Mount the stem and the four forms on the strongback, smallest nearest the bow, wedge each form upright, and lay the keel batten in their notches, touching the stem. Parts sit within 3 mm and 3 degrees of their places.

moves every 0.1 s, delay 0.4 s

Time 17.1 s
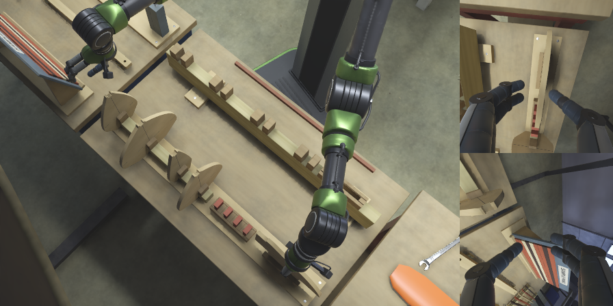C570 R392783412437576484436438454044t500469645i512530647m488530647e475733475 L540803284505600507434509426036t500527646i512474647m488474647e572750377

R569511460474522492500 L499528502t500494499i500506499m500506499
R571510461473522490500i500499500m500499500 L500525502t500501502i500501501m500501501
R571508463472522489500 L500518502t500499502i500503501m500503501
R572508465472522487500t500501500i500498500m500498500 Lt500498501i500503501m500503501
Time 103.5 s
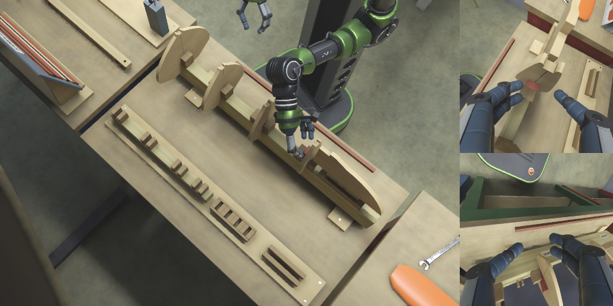C570 R518820479502581442584467457041t500471645i512529647m488529646e523754588 L550799364543585468462485409048t500536646i512471646m488471646e601772447

R524514450509475508500 L540483437506471515500
R530516441511470510500 L547492434507472513500
R535516437512467510500t500499500i500501500m500501500 L551497434508473512500
R537515436513466511500 L554499435509474511500
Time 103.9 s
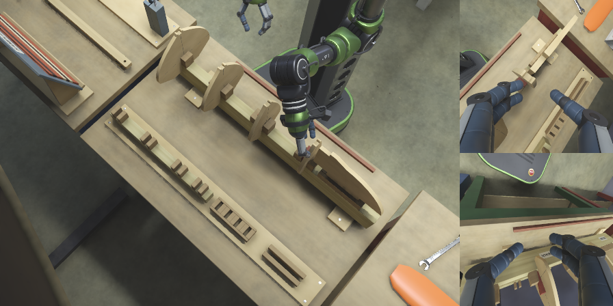C570 R519821476504582443586468460041t500471645i512529647m488529646e523756585 L550782356533592480489483402043t500531645i512471646m488471646e589773438

R539514437513466510500 L555500437509475511500
R541512438513465510500 L557499438509476511500
R542511438513465509500 L558499440509477511500
R543510439513464509500 L559498442510478511500
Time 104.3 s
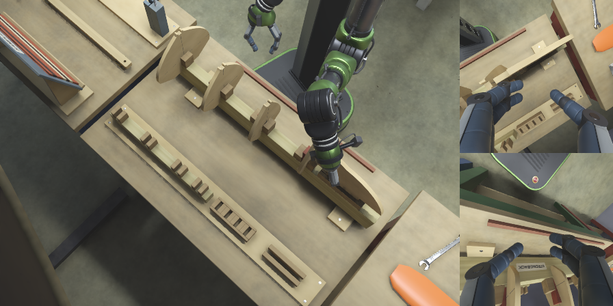C570 R526826462510588454596479481041t500471645i512529647m488529646e522766565 L562778338522597495519491402043t500531645i512471646m488471646e579771420

R543509440513464508500 L560497444510478512500
R542507442514464507500 L561496446510478512500
R539506446514466506500 L562495448510478513500
R530507457513470504500 L562493452509479513500
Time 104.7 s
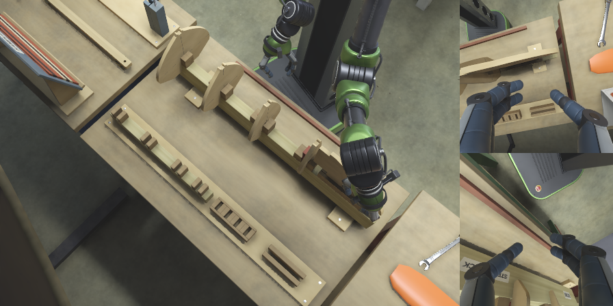C570 R539831441514595473598491517043t500470645i512529647m488529646e526773539 L579779317509599511546506412043t500531645i512471646m488471646e581764397

R520509470510476503500 L560492456508480512500
R511507485506485501500 L552492466506484510500
L540492476504488507500
R501501500 L524494487
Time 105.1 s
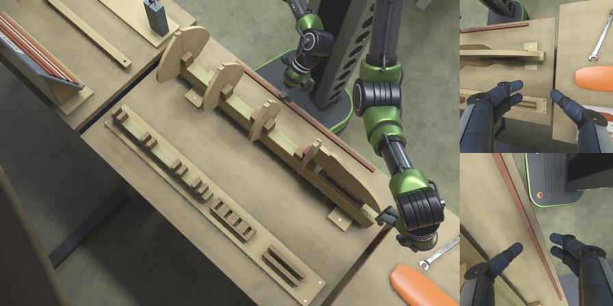C570 R554835419511599497581493558043t500470645i512529647m488529646e535772513 L601778296488596525567526430043t500531645i512471646m488471646e591751376

hold
R500500501500500500500
hold
hold
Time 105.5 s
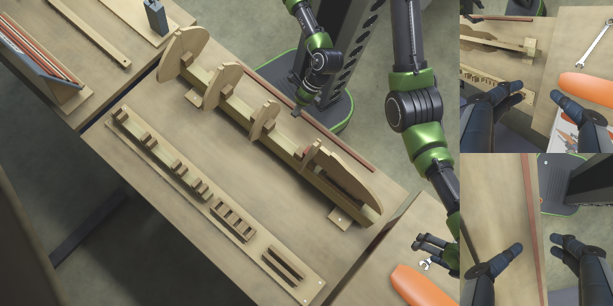C570 R559837411508599509567488573043t500470645i512529647m488529646e539768501 L618776283471591529574541447043t500531645i512471646m488471646e604731360

R500499501
hold
hold
L499498504
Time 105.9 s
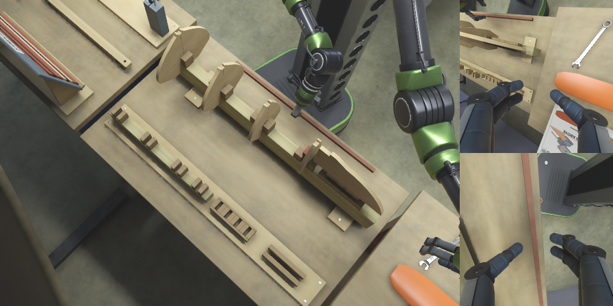C570 R559838411509599509567488573043t500470645i512529647m488529646e539768501 L621775281469591529575542449043t500531645i512471646m488471646e606728358

hold
hold
L500498502
hold
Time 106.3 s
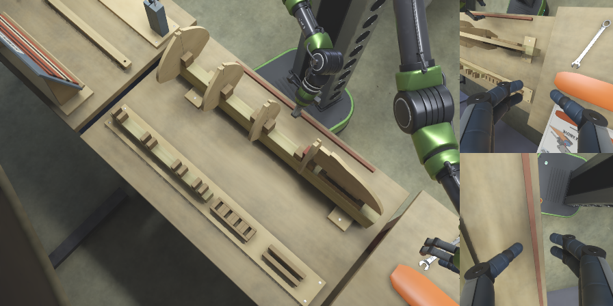C570 R559837411508599509567488573043t500470645i512529647m488529646e539768501 L621775281469591529575542449043t500531645i512471646m488471646e606728358

hold
R500508502t500506500i500493500m500494500
R500517502t500501500i500498500m500499500
R500527502t500509498i500493498m500493498
R500531502t500504500i500495500m500495500
R500530502t500503501m500496501
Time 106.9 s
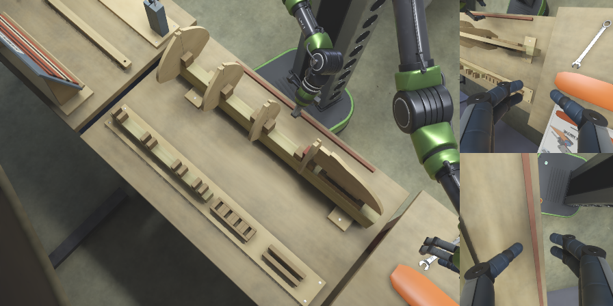C570 R559837411508599509567488573043t500470645i512529647m488529646e539768501 L621775281469591529575542449043t500531645i512471646m488471646e605728359

R500525502t500502501i500497501m500497501
R500515502t500503501i500496501m500496501
R500507501t500504500i500495500m500495500
R500502501t500504500i500495500m500495500
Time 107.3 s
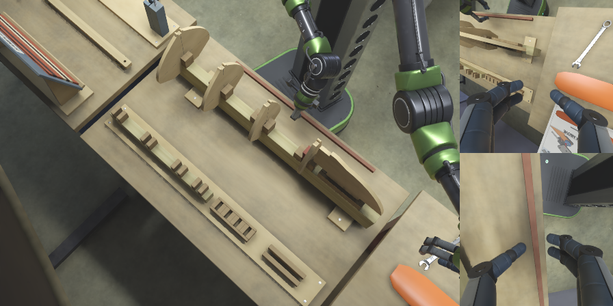C570 R559843411508599509567488573032t500475644i512524646m488525646e539768499 L621775281469591529575541449043t500531645i512471646m488471646e605728359

Rt500504500i500494499m500494499
Rt500504500i500495500m500494500
Rt500504500i500495500m500495500
Rt500504500i500495500m500495500
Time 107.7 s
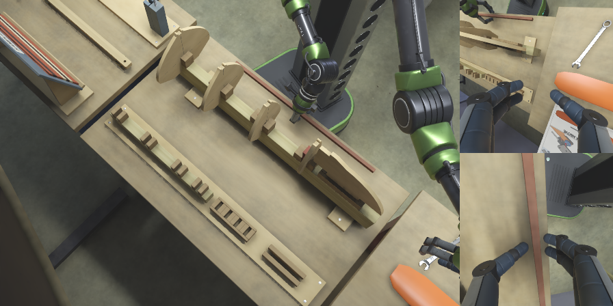C570 R559851411508599509567488573023t500479645i512519647m488520647e540767498 L621775281469591529575541449043t500531645i512471646m488471646e605728359

Rt500504501i500495500m500495500
Rt500499501i500499500m500495500
Rt500506498i500494498m500495498
Rt500515492i500488494m500489494
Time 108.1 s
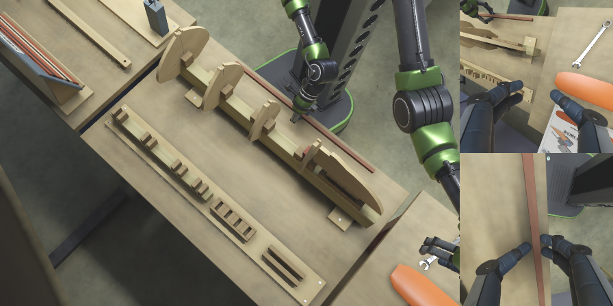C570 R559851411508599508567488573012t500484645i512513647m488513647e540767498 L621775281469591529575542449043t500531645i512471646m488471646e605728359

Rt500523488i500482491m500483491
Rt500521489
Ri500482492m500483492
hold
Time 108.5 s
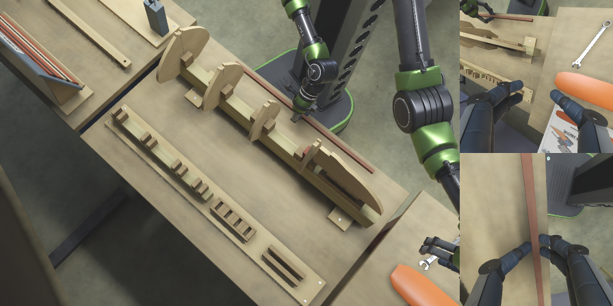C570 R559851411508599508567488573009t500485646i512512647m488511648e540767498 L621775282469591529575542449043t500531645i512471646m488471646e605728359

R500498502
R500492502
R500484501
R500474501
R499465501
R495453503500500501500
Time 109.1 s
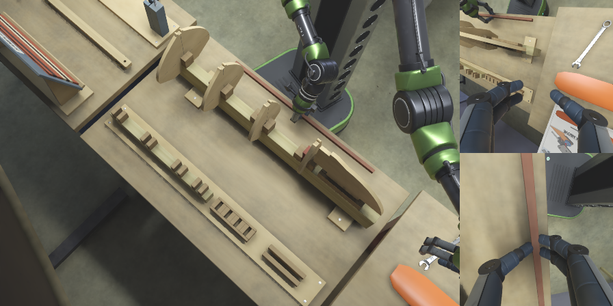C570 R559852412508599509567488573006t500487644i512510646m488510646e540767498 L621775281469591529575542449043t500531645i512471646m488471646e605728359

R491442505
R486433506
R481428507500499500500
R476427507
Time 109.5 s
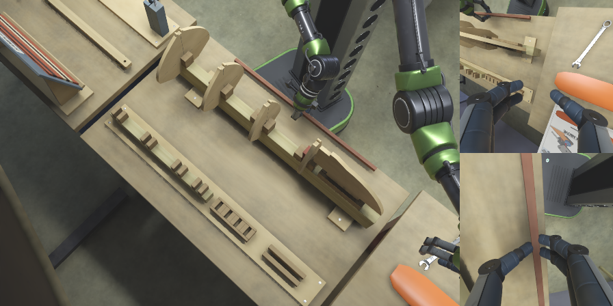C570 R559845412508599509567488573006t500487644i512510646m488510646e539768500 L621775281469591529575542449043t500531645i512471646m488471646e605728359

R471427505500499500500
R464431502
R458434498500500501500
R454437494
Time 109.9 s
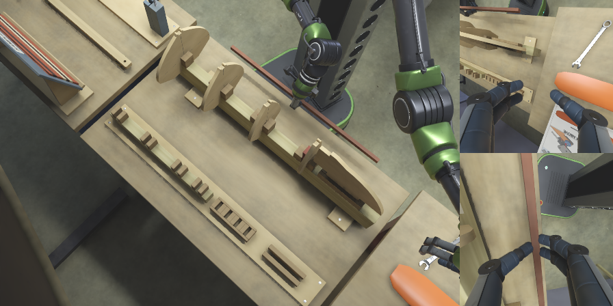C570 R555825413508599508567489573006t500487644i512510646m488510646e537769504 L621775281469591529575542449043t500531645i512471646m488471646e605728359

R451439491
R448441489500501500500
R446445489
R442456489501501500500
